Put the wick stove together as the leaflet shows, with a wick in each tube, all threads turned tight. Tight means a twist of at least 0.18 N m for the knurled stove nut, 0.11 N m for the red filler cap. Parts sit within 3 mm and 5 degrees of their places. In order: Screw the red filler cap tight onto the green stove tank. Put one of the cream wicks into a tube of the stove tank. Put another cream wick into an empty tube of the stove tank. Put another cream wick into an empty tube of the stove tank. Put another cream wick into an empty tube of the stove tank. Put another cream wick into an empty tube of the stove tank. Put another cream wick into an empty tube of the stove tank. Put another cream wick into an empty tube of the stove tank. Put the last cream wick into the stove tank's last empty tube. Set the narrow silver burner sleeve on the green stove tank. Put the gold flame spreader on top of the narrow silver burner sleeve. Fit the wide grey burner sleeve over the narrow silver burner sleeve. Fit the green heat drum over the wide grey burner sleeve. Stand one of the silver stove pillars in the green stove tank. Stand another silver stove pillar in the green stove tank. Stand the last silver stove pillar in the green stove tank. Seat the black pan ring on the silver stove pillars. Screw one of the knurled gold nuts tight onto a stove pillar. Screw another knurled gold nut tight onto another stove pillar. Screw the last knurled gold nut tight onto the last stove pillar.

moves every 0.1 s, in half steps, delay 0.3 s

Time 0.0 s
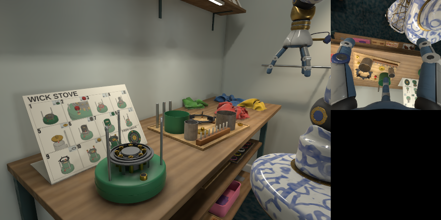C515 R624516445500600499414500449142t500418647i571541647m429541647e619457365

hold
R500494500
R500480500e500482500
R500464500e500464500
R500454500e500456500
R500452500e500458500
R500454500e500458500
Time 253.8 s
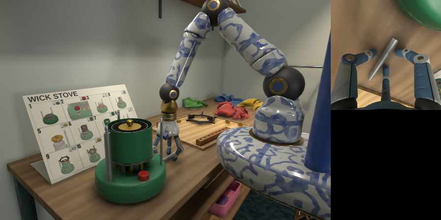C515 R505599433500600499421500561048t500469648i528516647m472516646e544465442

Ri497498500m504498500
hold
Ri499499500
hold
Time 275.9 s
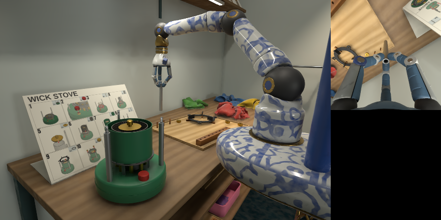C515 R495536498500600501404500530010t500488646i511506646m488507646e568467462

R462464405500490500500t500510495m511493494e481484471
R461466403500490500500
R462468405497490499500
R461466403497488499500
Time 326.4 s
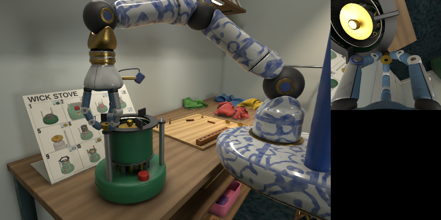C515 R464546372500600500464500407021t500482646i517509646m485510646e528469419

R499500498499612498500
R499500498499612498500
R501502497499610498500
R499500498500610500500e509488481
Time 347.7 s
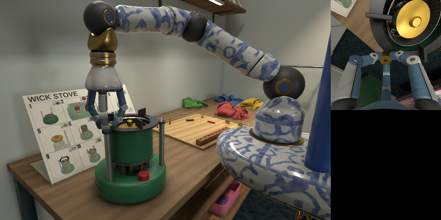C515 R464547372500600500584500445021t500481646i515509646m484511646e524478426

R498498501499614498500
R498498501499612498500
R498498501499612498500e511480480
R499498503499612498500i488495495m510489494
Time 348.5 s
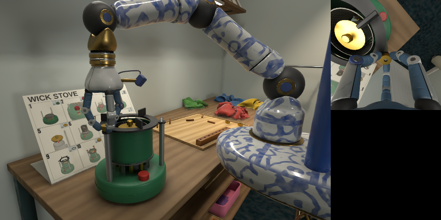C515 R464547372500600500434500425021t500481646i516509646m485511646e529468417

R501498502499614498500
R500500500499614498500m509489493
R501500502499612498500
R501500502499612498500e509490481
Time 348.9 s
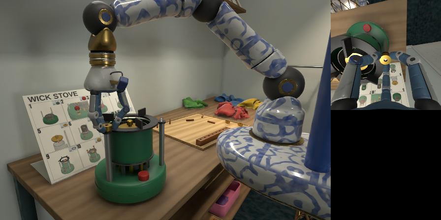C515 R464547372500600500400500500021t500481646i516509646m485510646e532464412

R500498500500614500500
R502498499499612498500
R502500499499612498500
R502500499499612498500
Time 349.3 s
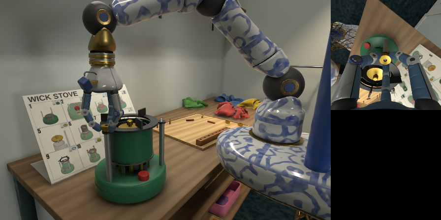C515 R463547372500600499435501576021t500480646i515509646m484509646e534462407

R501500497502612499500
R501500497502614499500e507494480
R501500497499614498500
R501500497499604498500
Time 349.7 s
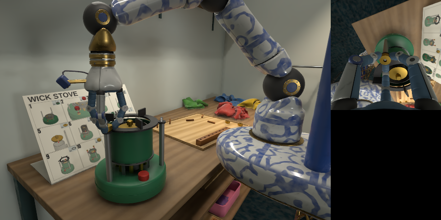C515 R464547372500600499514501599021t500480646i514509646m483509646e536460401

R499500498500564500500
R498500496500522500500
hold
hold
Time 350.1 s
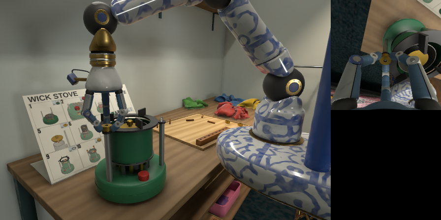C515 R464547372500600500580500560021t500481646i514509646m483509646e537459398

R500500500500500500500i490493495m511490494
hold
hold
R499500498
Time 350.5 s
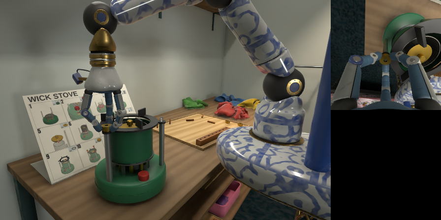C515 R464547372500600500583500556021t500481646i514509646m483509646e537459398

R500500500500500500500
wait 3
R500500500500498500500i491494495
R499500498500492500500t500504499i496497498m506495498
R498500496500478500500t500499500i500500501m500501500
R500500496501440502500i501500500m499501500
R501500497499404503500t500498500i501500500m499501500
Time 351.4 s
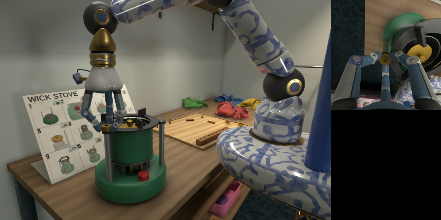C515 R464547372500600500582500557021t500481646i514509646m483509646e537459398

R500500500498390501500t500498500i502499499m498501500
R500500500500388500500t500498500i501499499
R502500499501386502500
R502500499501386502500e490508528
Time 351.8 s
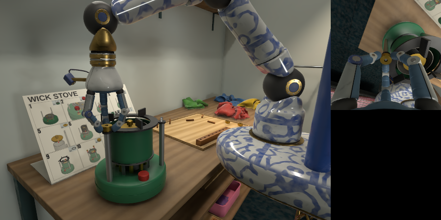C515 R464547372500600500542500591026t500479646i517511647m481510646e536460401

R501500502501386502500
R498500501500388500500
R500498500500388500500
R500500500500386500500i501500500
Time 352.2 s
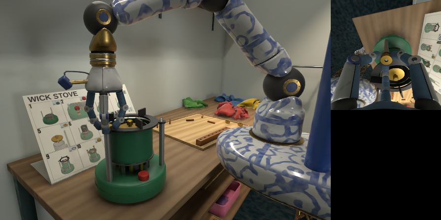C515 R464547372500600500459500591029t500477646i518512646m480511647e534461406

R501500502501386502500t500499500i502501500
R500498500499388503500m500501500e488516529
R502500499500386500500i502501500
R501500502500386500500m499501500
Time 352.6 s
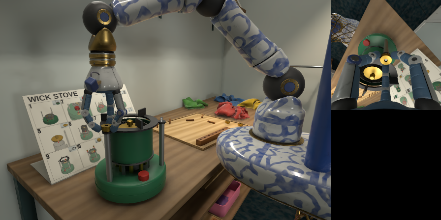C515 R464547372500600500404500528029t500477646i518511646m480511646e532464411

R500500500501386502500
R500498500501386502500
R500500500501388502500e485522526
R501500502501388502500
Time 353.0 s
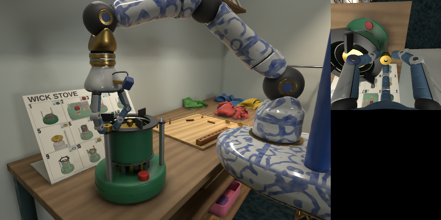C515 R464547372500600500416500446031t500476646i520512646m480512647e530467416

R501500502500386500500
R500500500500386500500
R500500500501388502500e487526521
R500500500501386502500
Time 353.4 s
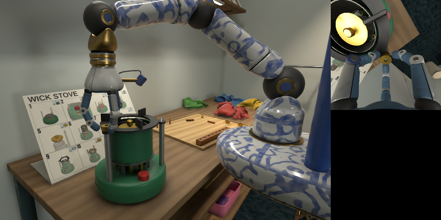C515 R464547372500600500487500401032t500476646i520512646m479512647e527472422

R501500502501386502500
R500500500501386502500
R501500502501386502500e488526518
R500500500501394502500
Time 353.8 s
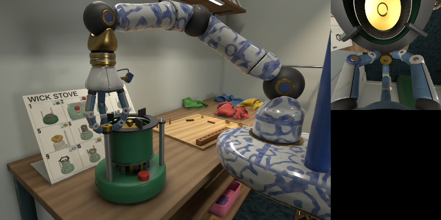C515 R464547372500600500566500425032t500476646i520512646m479512647e524477426

R500500500500434500500
hold
hold
hold
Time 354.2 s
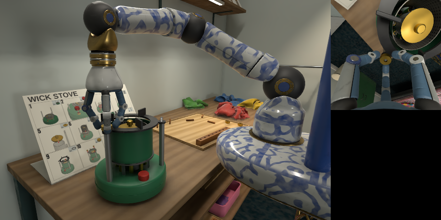C515 R464547372500600500600500494032t500476646i520512646m479512647e522482428

R501500502500506500500t500505500i496497500m505497500
R501500502500516500500t500510500i492495500m509495500
R500498500500540500500t500505498i494496497m507496497
R502498499500568500500t500510495i487492493m514492492e507486495
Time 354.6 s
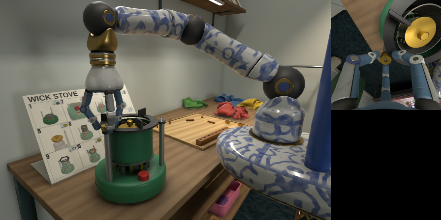C515 R464547372500600500600500498032t500476646i520512646m479512647e522482428

R502500499500592500500t500516490i480489487m521486485
R500498500500608500500t500519490i478489486m522485485
R500498500499614498500
R500496500497616499500t500517491m521483485e511478485
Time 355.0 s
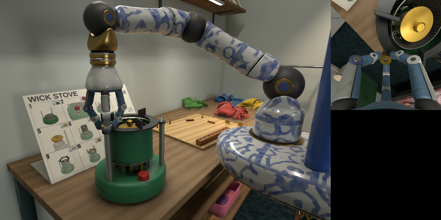C515 R464547372500600500592500460022t500481646i516508645m484511646e524478427

R498496501500616500500i478491487
R498496501499616498500
R498496501499616498500
R499498503499616498500m520482485e511482480
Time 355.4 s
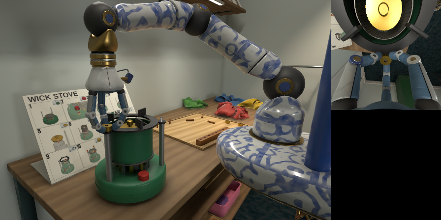C515 R464548372500600500530500405021t500482645i516507645m485511646e526473423

R499498503500616500500
R499496503500616500500
R499498503499616498500
R499498503499612498500i478492487m520481485e507488482
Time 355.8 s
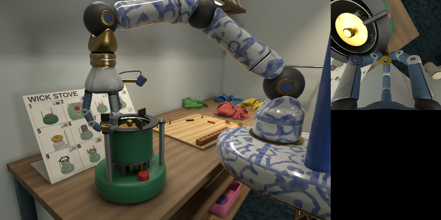C515 R464548372500600500446500416021t500482645i516508645m484511646e529468418

R499496503499590498500
R500498504500566500500
R502498504500554500500
R502498504499554498500
